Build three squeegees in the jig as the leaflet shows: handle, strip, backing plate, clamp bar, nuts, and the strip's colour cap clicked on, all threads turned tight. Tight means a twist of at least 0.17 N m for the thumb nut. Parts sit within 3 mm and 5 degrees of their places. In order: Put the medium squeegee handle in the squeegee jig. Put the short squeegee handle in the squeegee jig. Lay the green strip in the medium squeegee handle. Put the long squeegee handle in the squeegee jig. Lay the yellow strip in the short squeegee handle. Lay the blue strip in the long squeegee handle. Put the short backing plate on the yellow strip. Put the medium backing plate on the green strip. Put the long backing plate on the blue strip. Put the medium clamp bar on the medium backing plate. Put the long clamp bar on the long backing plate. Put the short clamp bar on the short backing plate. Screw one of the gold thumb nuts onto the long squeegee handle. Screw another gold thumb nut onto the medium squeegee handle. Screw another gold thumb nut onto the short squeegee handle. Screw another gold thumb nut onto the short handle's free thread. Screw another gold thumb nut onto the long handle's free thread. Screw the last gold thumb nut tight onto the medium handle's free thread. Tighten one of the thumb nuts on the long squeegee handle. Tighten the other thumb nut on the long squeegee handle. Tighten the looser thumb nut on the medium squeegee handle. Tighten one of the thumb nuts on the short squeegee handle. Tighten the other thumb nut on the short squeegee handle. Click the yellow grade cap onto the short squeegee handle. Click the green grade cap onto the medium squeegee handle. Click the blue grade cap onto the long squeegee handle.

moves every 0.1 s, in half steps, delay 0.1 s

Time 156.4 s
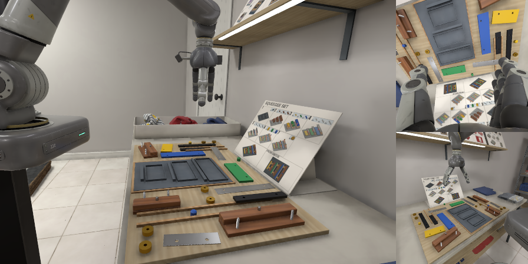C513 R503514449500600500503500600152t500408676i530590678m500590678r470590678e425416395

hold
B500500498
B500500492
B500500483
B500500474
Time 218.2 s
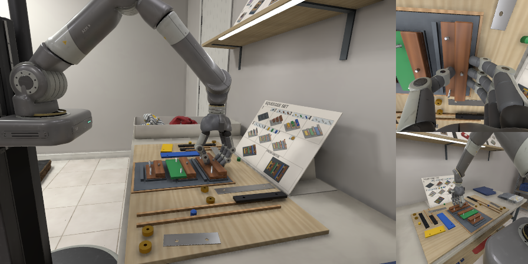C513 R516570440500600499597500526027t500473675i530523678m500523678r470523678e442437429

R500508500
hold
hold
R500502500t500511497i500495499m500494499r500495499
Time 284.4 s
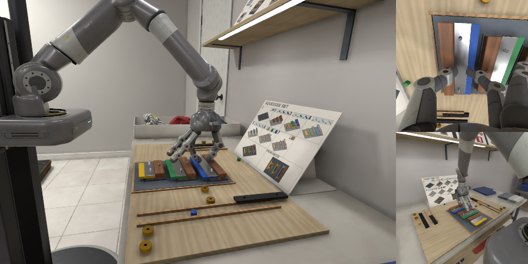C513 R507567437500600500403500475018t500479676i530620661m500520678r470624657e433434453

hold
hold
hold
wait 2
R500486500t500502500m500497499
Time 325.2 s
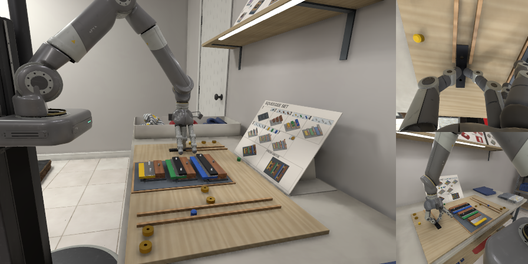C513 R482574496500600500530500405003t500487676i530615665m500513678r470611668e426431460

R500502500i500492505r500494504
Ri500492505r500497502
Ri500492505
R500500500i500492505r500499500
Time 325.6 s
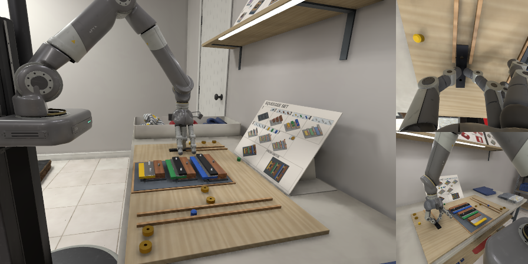C513 R482574496500600500530500405003t500487676i530605671m500513678r470607671e426431461

R500494500i500493504r500499500
R500482500r500498501
R500458500i500498501r500495502
R498440494500498500500
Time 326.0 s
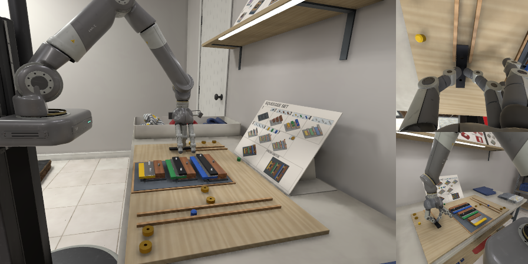C513 R482571496500600500530500405003t500487676i530597676m500513678r470605671e425431460

R492438471500484500500i500499500r500495503
R482450444500466500500r500494503
R475470422500452500500
R473490408498444501500i500498500r500497501
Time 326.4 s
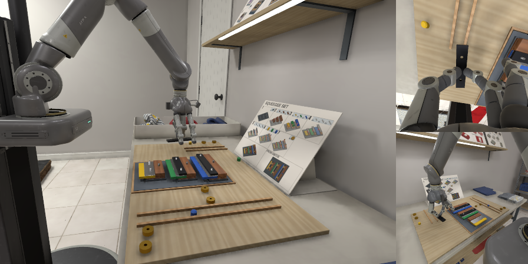C513 R479559487501600500547500412003t500487676i530596676m500513678r470598675e418423452

R471500405500442503500r500498501
R471500405501442502500
R470500403500442500500
R470500403498442501500
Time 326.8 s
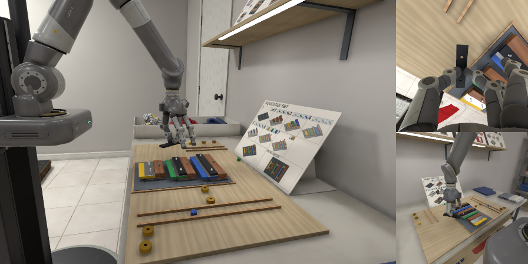C513 R473559466501600501581500441003t500487676i530594676m500513678r470595676e412417439

R471500405498442501500
R471500405498442501500
R470498403498440501500
R471498405500442500500
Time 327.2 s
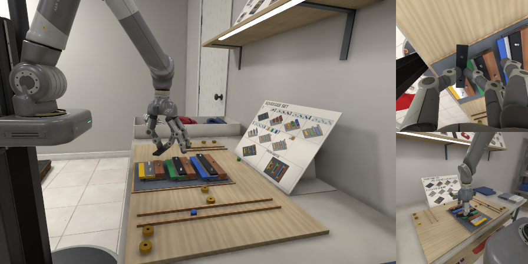C513 R466559445500600500598500483003t500487676i530594676m500513678r470595677e406413430

R473500408500446500500
R474502420498450501500
R484512447497466500500
R492520476497484500500
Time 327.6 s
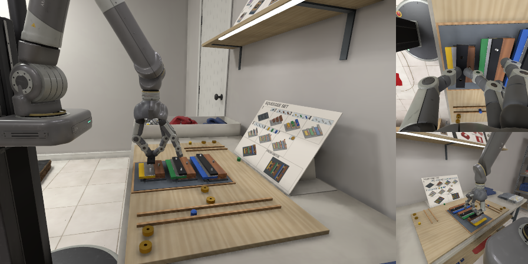C513 R460559426500600501598499522003t500487676i530594676m500513678r470595677e400411422

R497514492498494501500
R500504497
hold
hold
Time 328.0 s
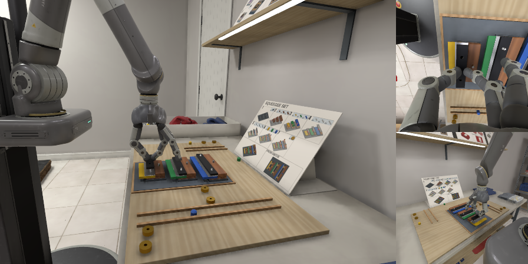C513 R460562424500600500596500526003t500487676i530594676m500513678r470595677e402412421

hold
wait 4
R501504502
R501510502501500502500
R501512502
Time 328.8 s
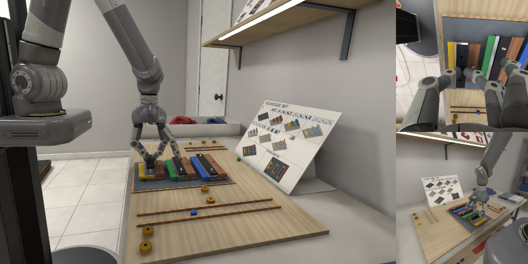C513 R460562424500600500597500526003t500487676i530594676m500513678r470595677e403412421

R501512502
R500510500
R500510500
R500510500
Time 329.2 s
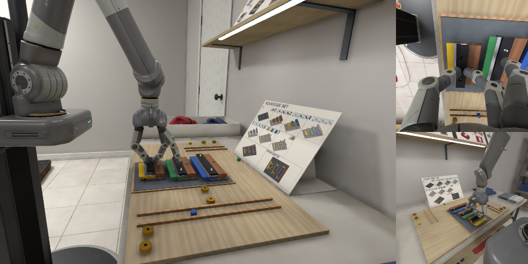C513 R460565424499600501597500526003t500487676i530594676m500513678r470595677e406413421

R500510500
hold
hold
hold
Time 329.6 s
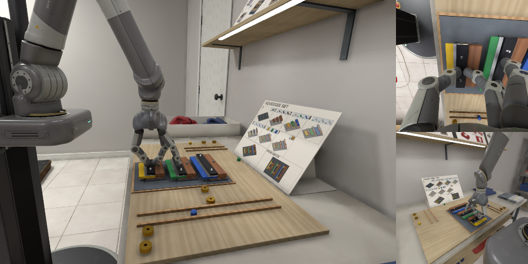C513 R460567424499600501597500526003t500487676i530594676m500513678r470595677e408414421

R500500500t500506497i500503499m500489495r500502498
Rt500501498i500512494m500495497r500514492
Rt500496500i500522488m500501499r500520489
Rt500495500i500521487m500504500r500522486
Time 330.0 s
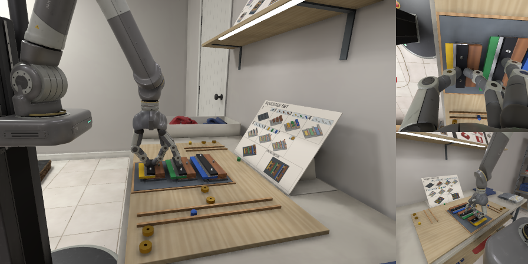C513 R460567424499600501597500526003t500486676i530598674m500513678r470598674e408414421

Rt500495501i500516489m500505501r500516489
Rt500497500i500511491r500506495
Rr500505495
Rr500505496
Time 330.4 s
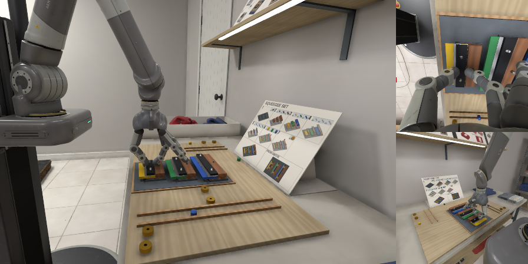C513 R460567424499600501597500526011t500482676i530621660m500516678r470618662e408414421

hold
Rr500506494
hold
Rr500505496
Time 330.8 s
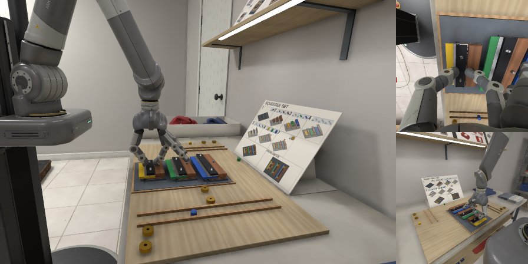C513 R460567424499600501597500526012t500481676i530624657m500517678r470621660e408414421

hold
Rr500505496
Rr500504497
R500492500t500491500m500509500r500502498
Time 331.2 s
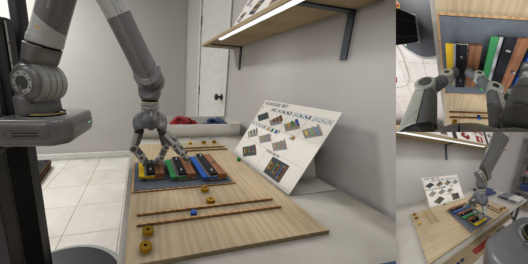C513 R460567424499600501597500526012t500481676i530624657m500517678r470623658e408414421

R502478499t500490500m500510500
R519470489
R547472473
R571482458500500500500
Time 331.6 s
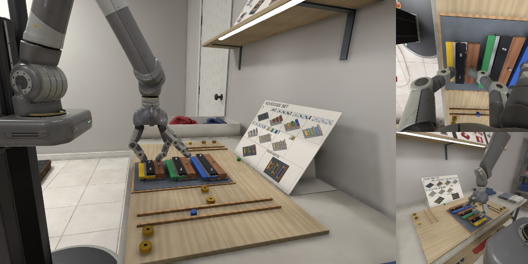C513 R462563424500600501597500526028t500473676i530624657m500525678r470623659e405413421

R584494452e546520472
R590500450499500498500
R590500450
R590500450
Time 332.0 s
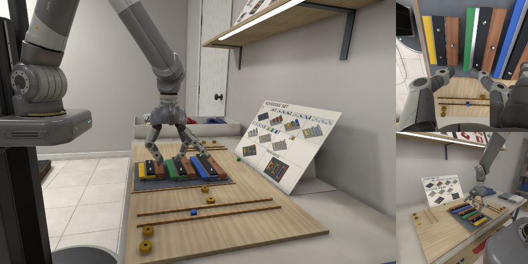C513 R480560413500600501597500526032t500471676i530624657m500526678r470623659e414417415

R590500450500500497500
R586504452
R579512455
R558522468
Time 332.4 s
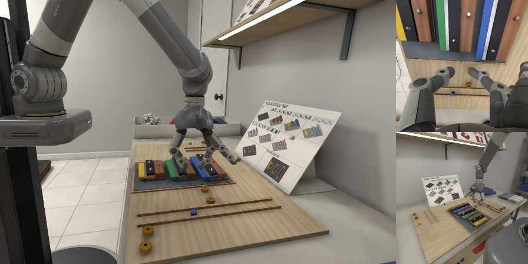C513 R500561403500600501596499526032t500471676i530624657m500526678r470623659e426425410

R528530484
R506524495
R500510500
hold
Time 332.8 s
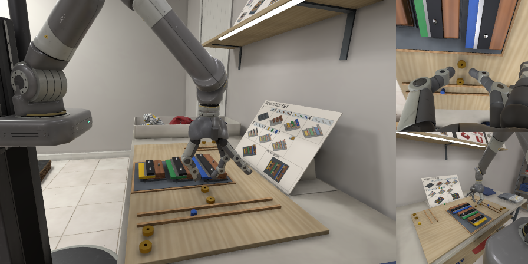C513 R508566398500600501597499526032t500471676i530624657m500526678r470623659e434431407

R498500501499500498500
hold
hold
R500500500
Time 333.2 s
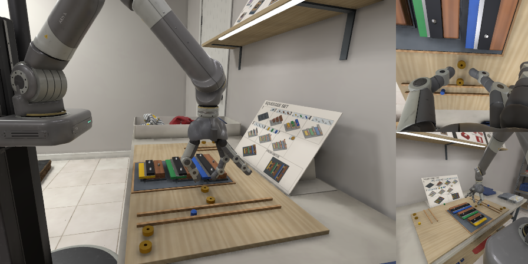C513 R507566398501600500597499526032t500471676i530624657m500526678r470623659e434431407

hold
hold
R500512500
R500524500
R500530500
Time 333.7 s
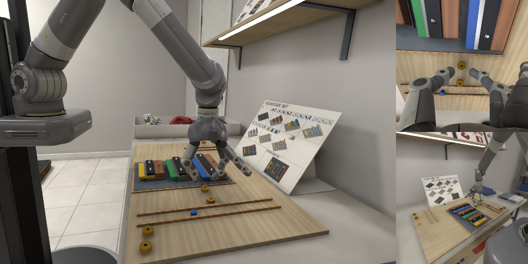C513 R507568398501600500597499526032t500471676i530624657m500526678r470623659e434432407

R500530500
R498526501
R500520500
R500512500
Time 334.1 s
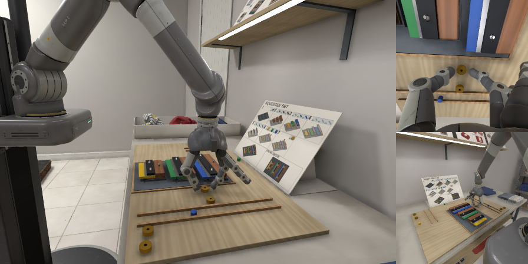C513 R508574398501600500596499526032t500471676i530624657m500526678r470623659e437435406

hold
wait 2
Rt500504500m500495500r500502498
hold
Rt500504500m500495500
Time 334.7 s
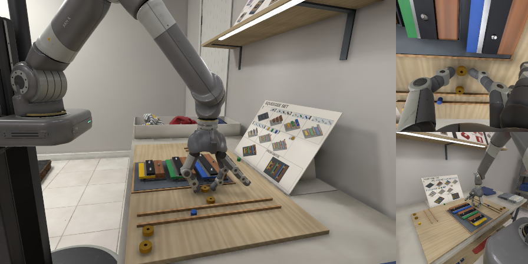C513 R508575398501600500597499526028t500473676i530624657m500524678r470623659e438435406

Rt500504500m500495500
Rt500504500m500495500
Rt500504500m500495500
Rt500501500m500497499r500502498
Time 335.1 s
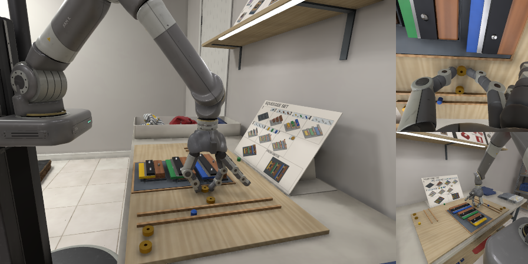C513 R508575398501600500597499526020t500476676i530624657m500520678r470622659e438435406

Rt500503499i500495505m500494498r500499501
Ri500493506r500496503
Rt500505499i500493506m500493498r500495504
Ri500493505r500495504
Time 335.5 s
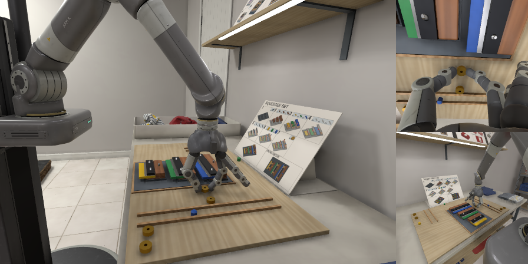C513 R508575398501600500597499526019t500476676i530619662m500519678r470619662e438435406

Ri500493505r500494505
Ri500493505
Ri500493505r500498502
hold
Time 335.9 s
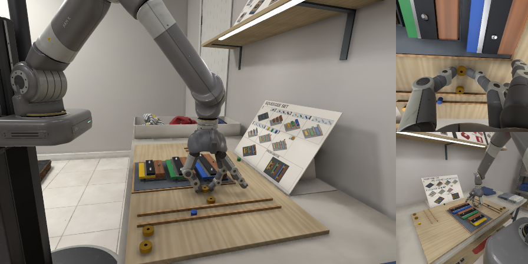C513 R508575398501600500597499526019t500477676i530611667m500519678r470613667e438435406

R500496500
R500488500
R500474500
R500454500
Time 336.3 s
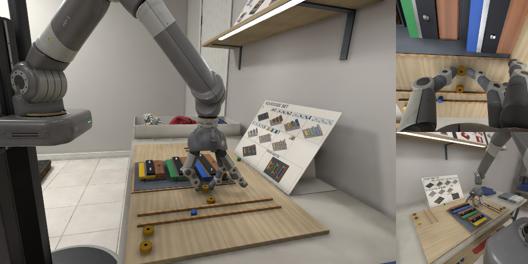C513 R508573398501600500596499526019t500477676i530608670m500519678r470611668e437435406

R500442503502490499500
R501444509502466499500
R503458515500442500500
R507480520498426501500
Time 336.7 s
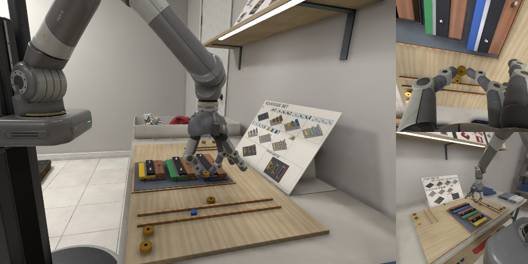C513 R508562399502600501590497543019t500477676i530608670m500519678r470611668e432430406

R506496523500420500500
R506500523500418500500
R508500521500416500500
R508500521500418500500
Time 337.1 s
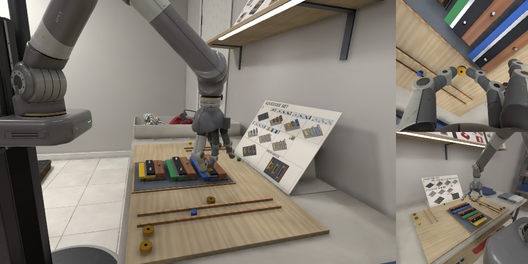C513 R509560404501600502548498588019t500477676i530608670m500519678r470611668e431430403

R506500523501418502500
R504500522501418502500
R506500523502418499500
R506500523502418499500
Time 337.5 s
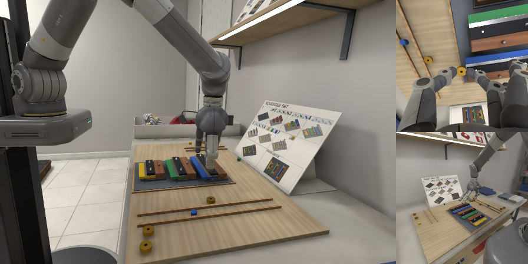C513 R510560409499600502486498599019t500477676i530608670m500519678r470611668e432432399

R506500523500418500500
R506500523500418500500
R506500523500416500500
R506500523500418500500
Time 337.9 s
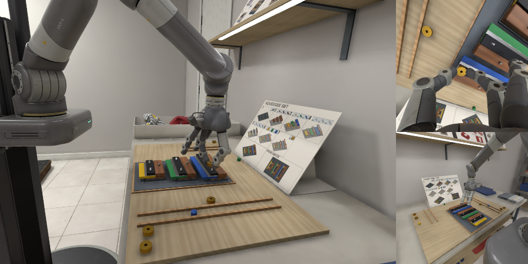C513 R512560415498600502429497571019t500477676i530608670m500519678r470611668e434435396

R506500523500420500500
R505500521500424500500
R505504516500438500500
R503516510500464500500e511516487
